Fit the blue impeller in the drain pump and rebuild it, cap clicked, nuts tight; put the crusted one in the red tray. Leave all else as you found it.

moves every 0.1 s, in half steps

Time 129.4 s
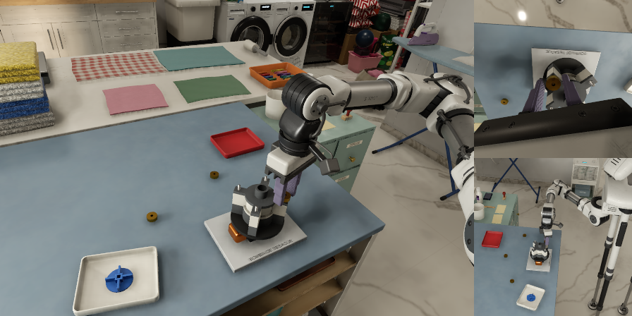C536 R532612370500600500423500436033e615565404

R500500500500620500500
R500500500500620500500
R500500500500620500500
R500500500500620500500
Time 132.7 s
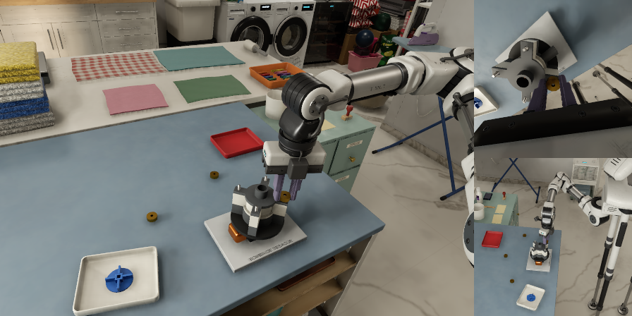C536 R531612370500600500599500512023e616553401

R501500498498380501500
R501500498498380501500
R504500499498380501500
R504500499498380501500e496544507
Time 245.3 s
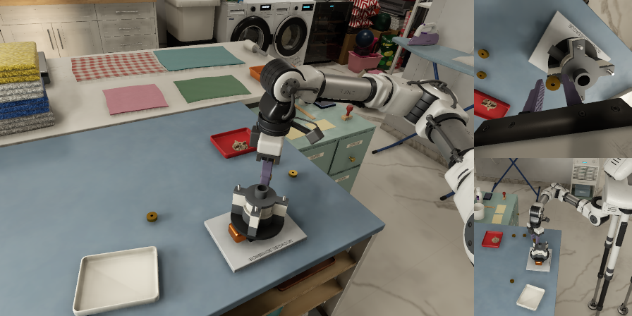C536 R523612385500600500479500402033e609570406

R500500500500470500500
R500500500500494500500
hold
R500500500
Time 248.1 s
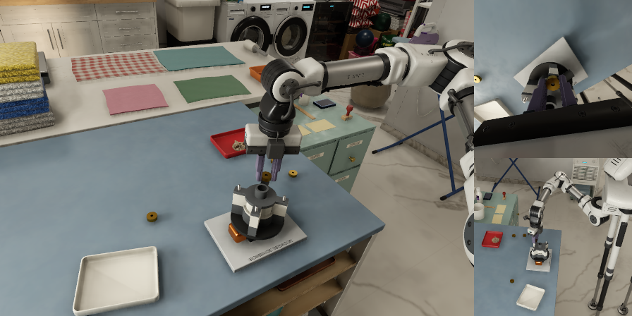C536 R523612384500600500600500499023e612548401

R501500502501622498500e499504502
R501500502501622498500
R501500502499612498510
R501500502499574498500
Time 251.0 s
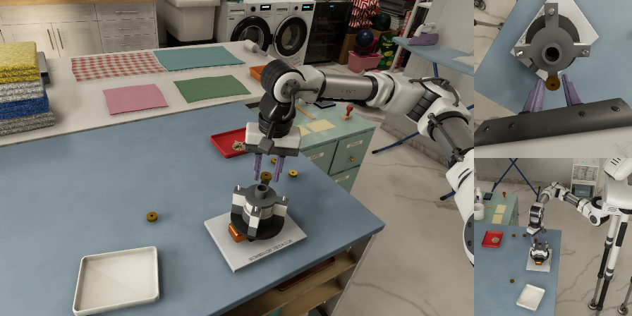C536 R523612385499600500400499495033e610569405

R500500500500378500500e501480498
R500498500500378500500
R500500500500378500500
R500500500500378500500
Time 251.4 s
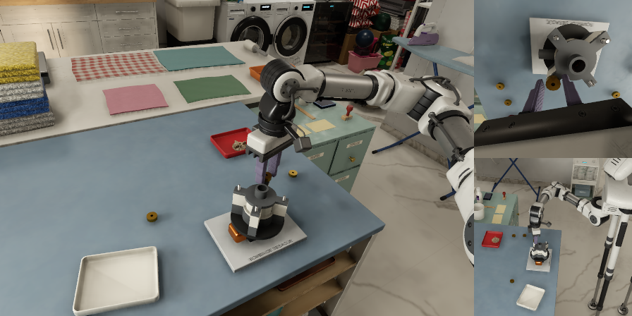C536 R523612385500600500438500421033e610568405

R500500500500378500500
R500500500500386500467
R500500500500426500500
R500500500500470500500
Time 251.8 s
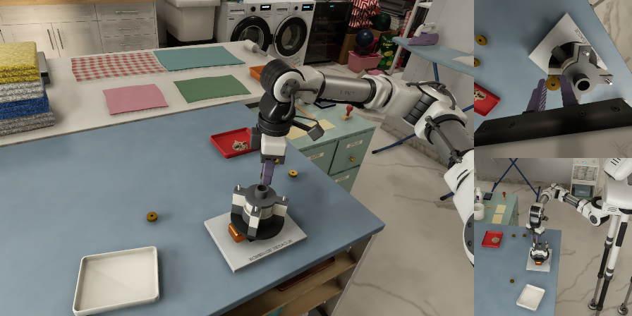C536 R523612385500600500498500400023e609571406

hold
R500500500500508500500
R500500500500548500500
R500500500500592500500e513448494
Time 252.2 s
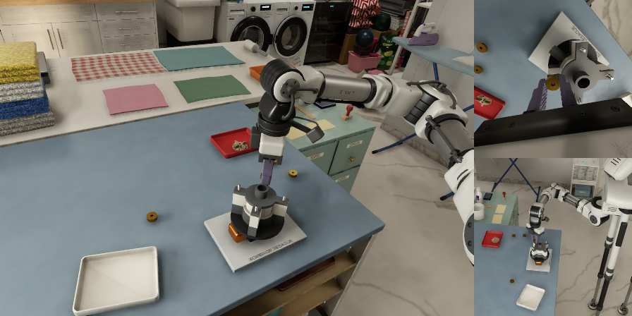C536 R523612385500600500478500402023e609571406

R500500500500618500500
R500500500500622500500
R501500502500622500500
R500500500500622500500
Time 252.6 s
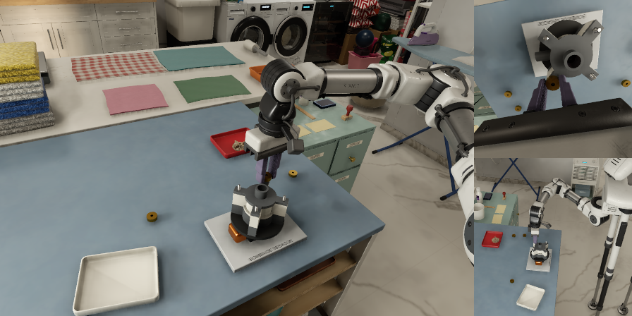C536 R523612385499600500412500452023e611561404

R500500500500622500500
R500500500499622498500
R501500502499622498500e503476495
R501500502499622498500
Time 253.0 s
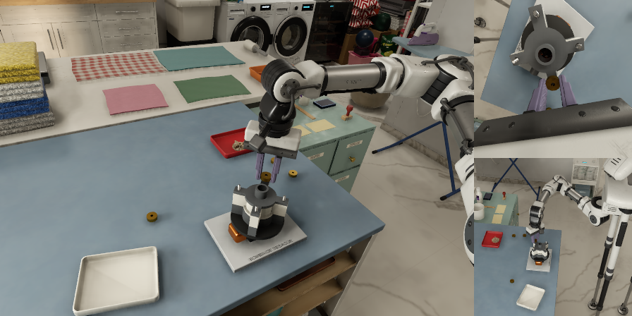C536 R523612385499600500406499535023e612556403

R501500502501622498500
R501500502501622498500
R501500502499622498500
R501500502500622500500
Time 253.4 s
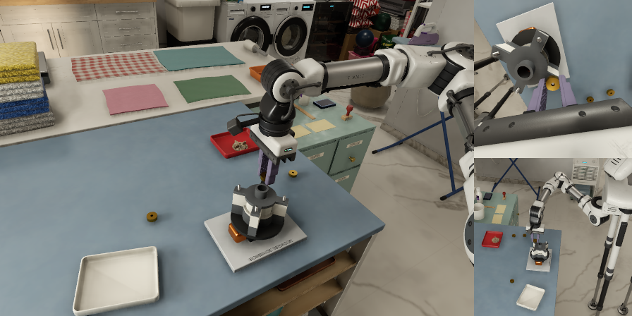C536 R523612385500600500466500594023e612549401

R501500502500622500500e496482493
R501500502499622498500e498496499
R501500502499622498500e499512504
R501500502501622498500
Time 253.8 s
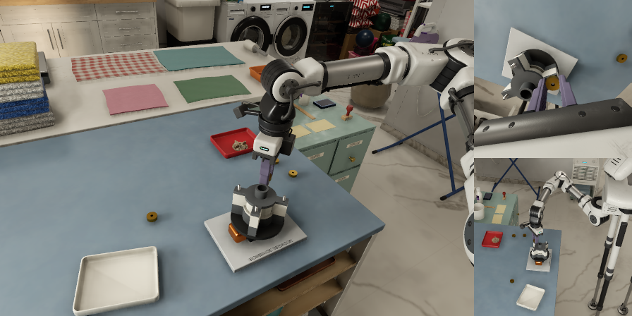C536 R523612385500600500548500588023e612547401

R501500502501622498500e497508503
R501500502501622498500e496502501
R501500502502622499500e501504502
R501500502502622499500e500500500
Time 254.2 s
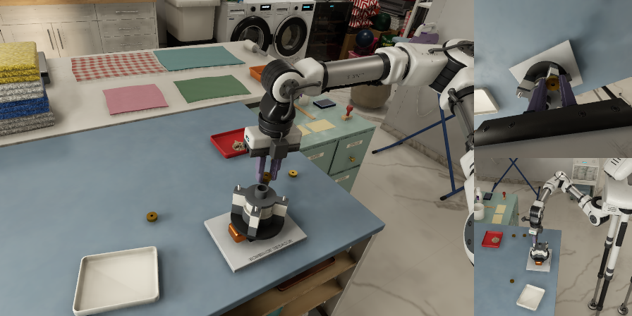C536 R523612385500600500598500521023e612547401

R501500502501622498500
R501500502499622498500e498502501
R501500502499622498500e498500501
R501500502499614498510
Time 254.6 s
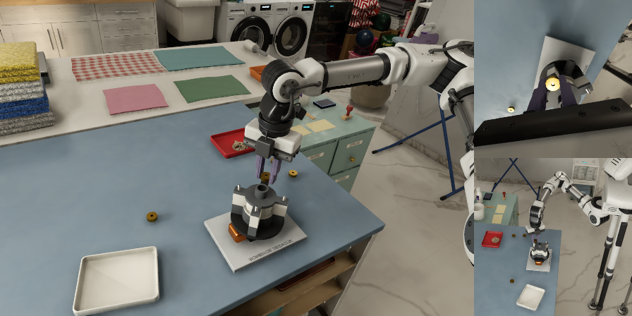C536 R523612385499600500580500440023e612548401

R501500502499574498500
R501500502499532498500
hold
hold
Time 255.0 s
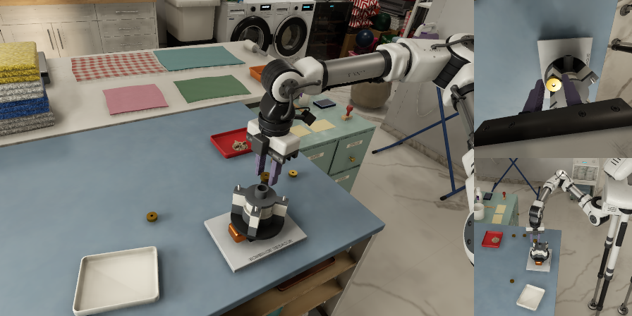C536 R523612385500600499564500423033e612545400

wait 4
R499500498
hold
hold
hold
R500500500500452500500
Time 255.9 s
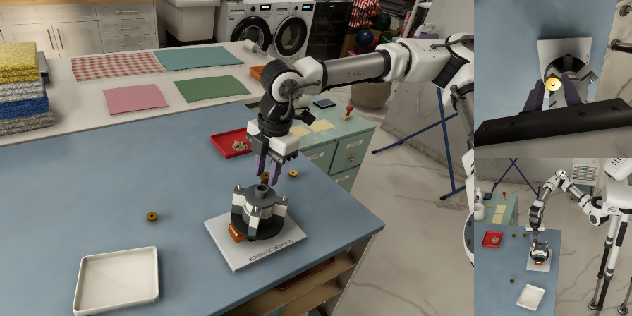C536 R523612385500600499564499423033e612545400

R500500500500404500500e501536512
R500500500500380500500
R500500500500380500500
R500500500501380502500
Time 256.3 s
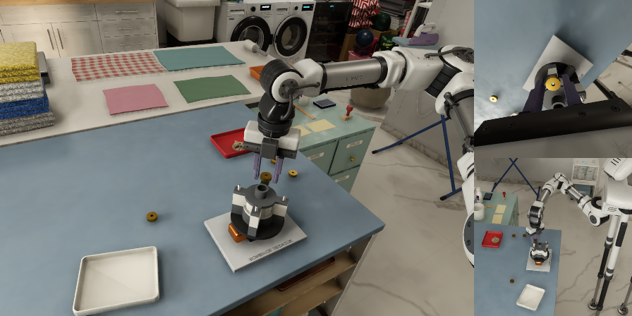C536 R523612385500600500599500486033e611551402

R500502500500380500500
R500500500500380500500e499540511
R500500500500378500500
R500502500498378501500
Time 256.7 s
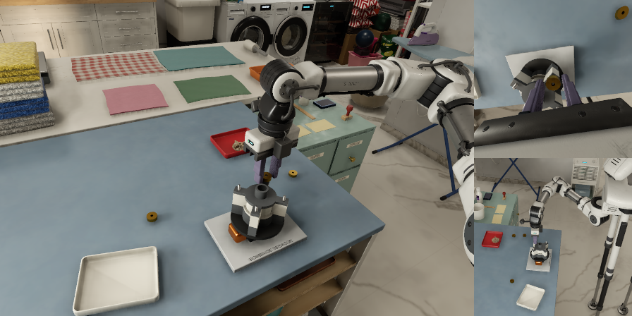C536 R523612385500600500576500565033e611559404

R500500500500380500500
R499500498500380500500
R499500498500378500500
R500500500498378501500
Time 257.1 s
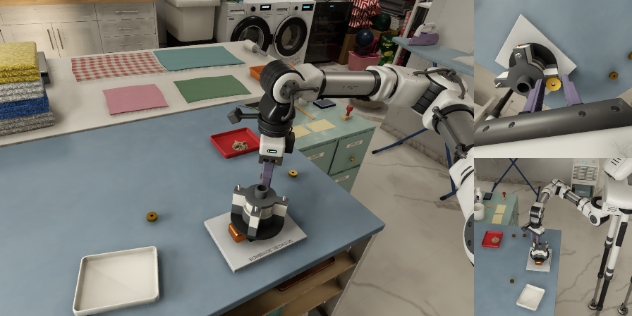C536 R523612384500600501501499600033e610564405

R500500500498380501500e495528504
R500500500500380500500
R500500500500380500500e500498500
R500500500500380500500e504488499
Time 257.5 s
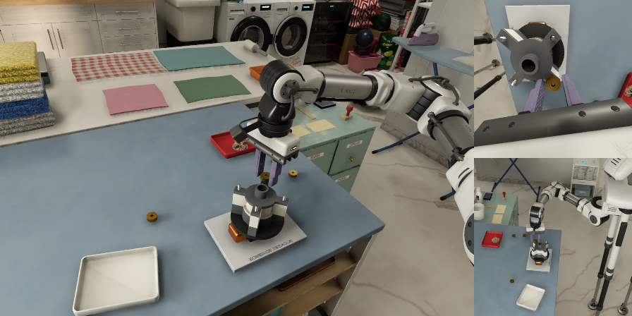C536 R523612385500600500433500574033e610567405

R500500500498380501500
R500502500498378501500
R501500502500378500500e500502500
R500500500501380502500e503482497
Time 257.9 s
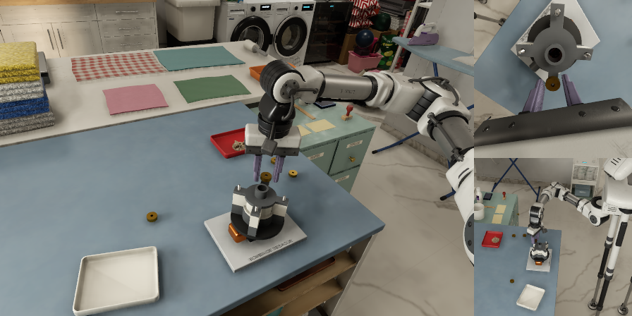C536 R523612385500600500401500488033e610568405

R500498500500380500500
R500500500500378500500
R500502500498378501500
R500500500498380501500
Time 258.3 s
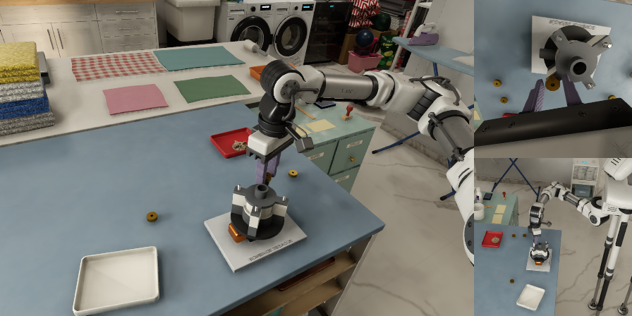C536 R523612385500600500444500417033e610569405

R500500500500388500467
R500500500500426500500
R500500500500470500500
hold
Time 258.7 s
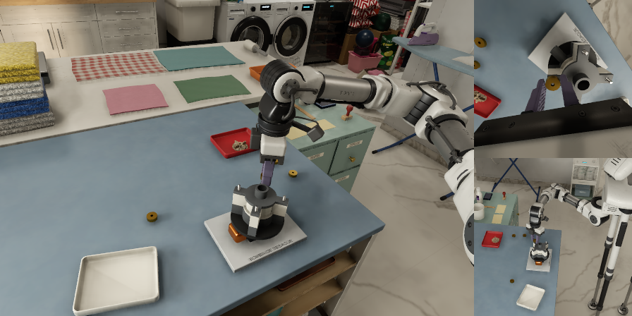C536 R523612385500600500494500400024e609571406

R499500498
R499500498500500500500
R499500498500508500500
R499500498500546500500
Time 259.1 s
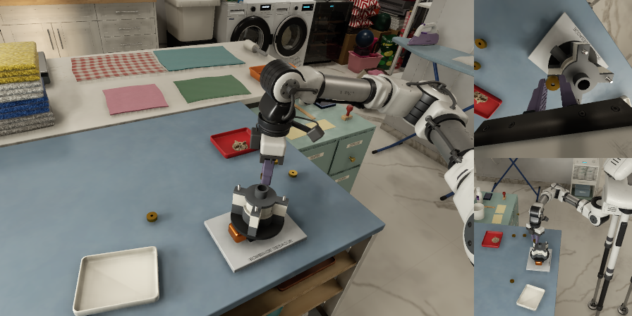C536 R523612385500600500490500401023e609571406

R500500500500590500500e507452494
R500500500500616500500
R500500500502622499500
R500500500501622498500
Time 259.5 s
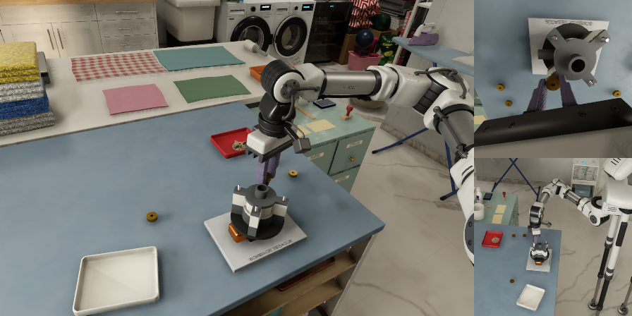C536 R523612385500600500422500438023e611563405

R500500500500620500500
R500500500500620500500
R500500500500622500500
R500500500500622500500
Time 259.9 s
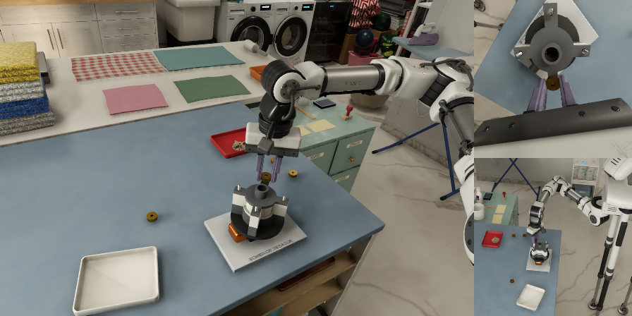C536 R523612385499600500400499507023e612557403

R500500500499622498500e498478494
R500500500499620498500
R500500500499620498500
R500500500499620498500
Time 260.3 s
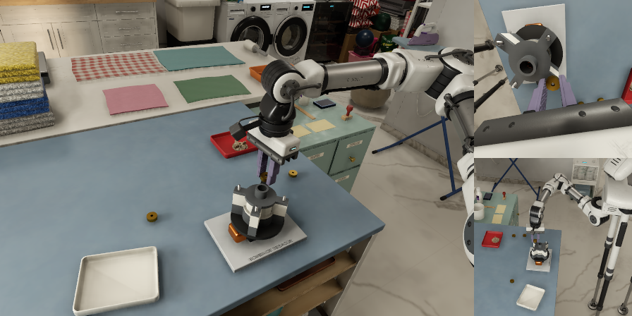C536 R523612385499600500439500579023e612552402

R500500500499622498500
R500500500499622498500e498472492
R500500500499622498500e495490497
R500500500499620498500e495510504
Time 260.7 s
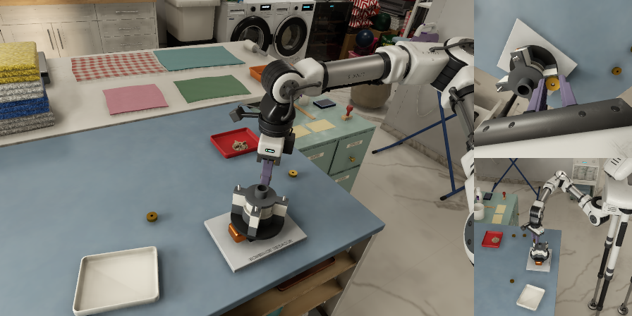C536 R523612385500600500531500595023e612546400

R500500500499620498500
R500500500499620498500e499504502
R500500500500622500500e501506502
R500500500499622498500e498496499
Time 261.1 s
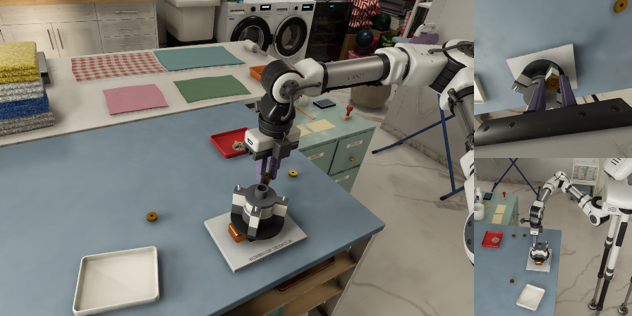C536 R523612385500600500592500540023e612548401

R500500500499622498500e498502501
R500500500501620498500
R500500500501620498500e499510504
R500500500499622498500e499504502
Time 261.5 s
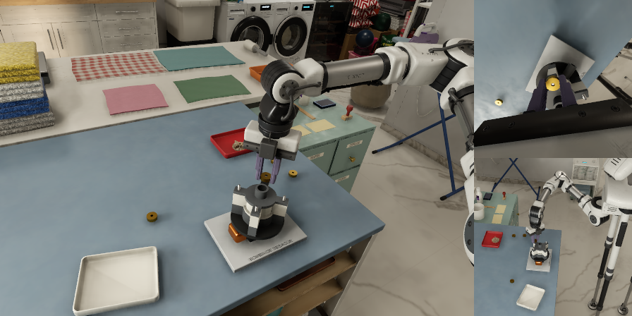C536 R523613385500600500591500458023e612547401

R500500500499614498510
R500500500499574498500
hold
hold
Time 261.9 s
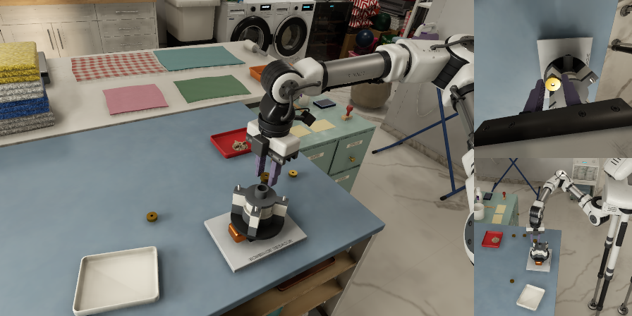C536 R523613385500600500564500423033e612545400

R500500500500500500500
hold
hold
hold
R500500500500456500500
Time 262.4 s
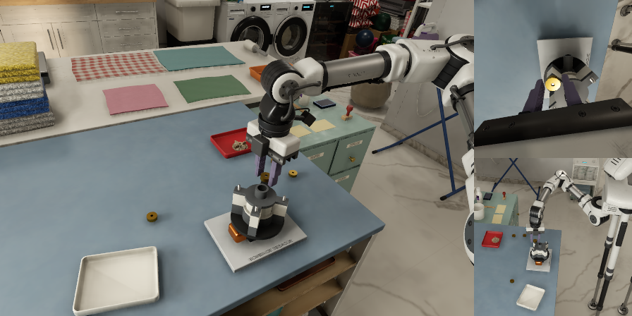C536 R523613384500600500564500423033e612545400

R500500500500412500500e499534511
R500500500500390500500
R500500500500390500500
R500500500500388500500
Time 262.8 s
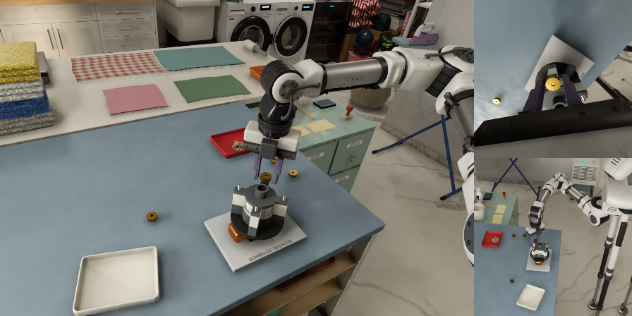C536 R523612385500600500598500481033e612552402

R500500500500388500500
R500500500500388500500e498534509
R500500500500388500500
R500502500500388500500
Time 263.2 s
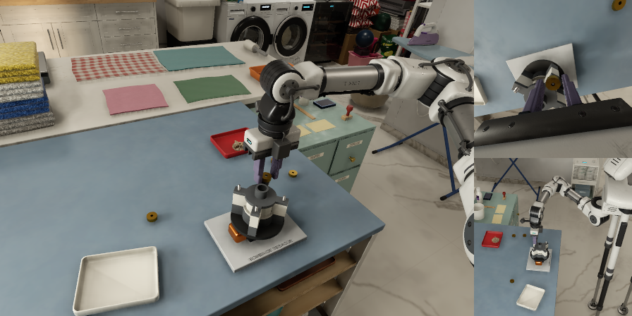C536 R523612385500600500588500548033e611558404

R500500500500388500500
R500500500498388501500
R499500498498388501500
R500500500500390500500e497528505
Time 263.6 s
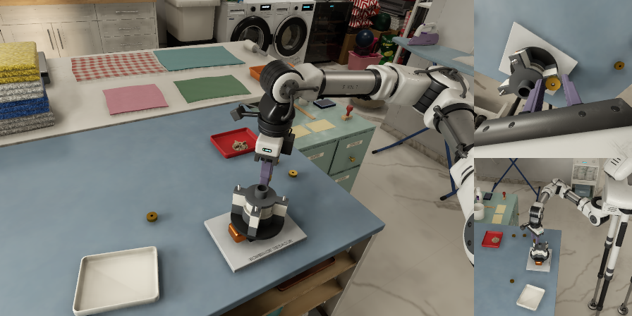C536 R523612385500600500519500598033e611563405

R500500500501388502500
R500500500500388500500
R500500500500388500500
R500500500500388500500e500500500
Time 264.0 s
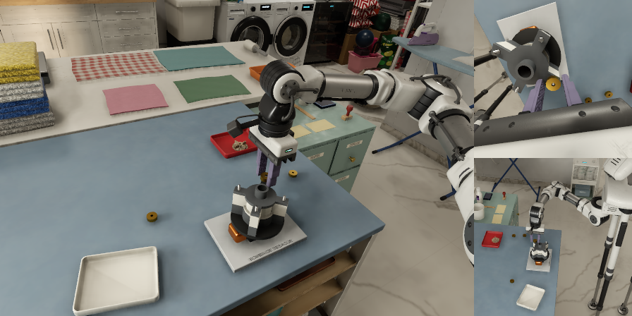C536 R523612385500600500444500583033e610567405

R500500500498388501500e504492499
R500500500500390500500
R500500500500396500500
R500502500500432500500
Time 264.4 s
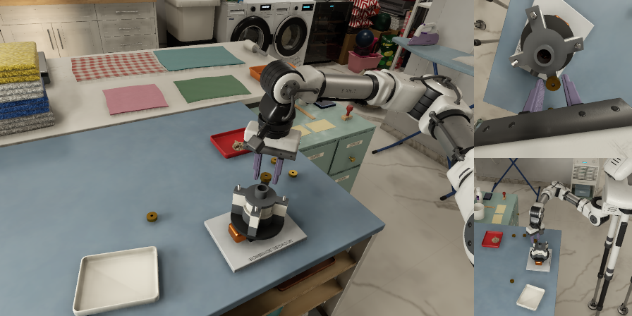C536 R523612385500600500404500529033e610568405

R500500500500472500500
hold
R500500500500500500467
hold
hold
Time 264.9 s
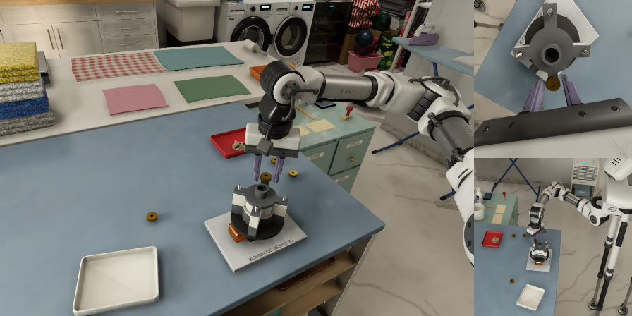C536 R523613385500600500400500508033e610568405

hold
hold
hold
R500500500500508500500
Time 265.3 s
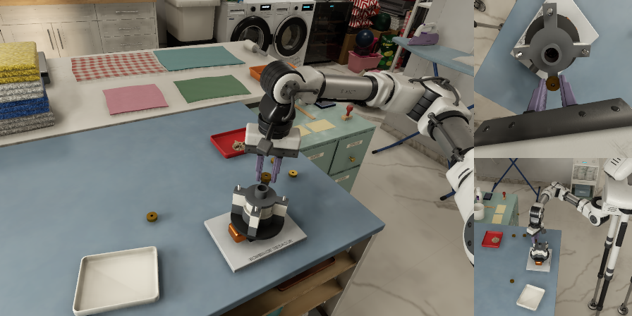C536 R523613385500600500400500508023e610568405

R500500500500546500500
R500500500500588500500
R500500500500612500500
R500500500500616500500
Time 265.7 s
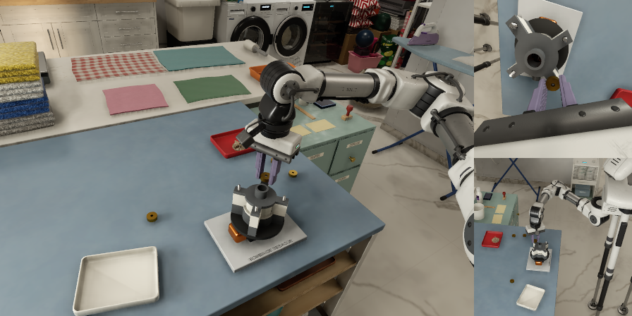C536 R523613385500600500417500555023e610565405

R500500500500616500500
R500500500500616500500
R500500500500616500500
R500500500500616500500
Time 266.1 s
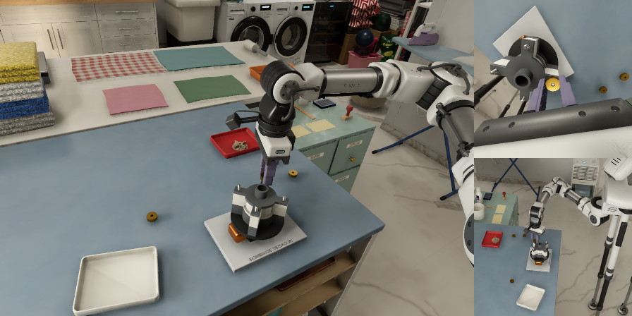C536 R523613385500600500494500600023e611560404

R500500500499616498500
R500500500499616498500
R500500500499618498500
R500498500499618498500e500470492
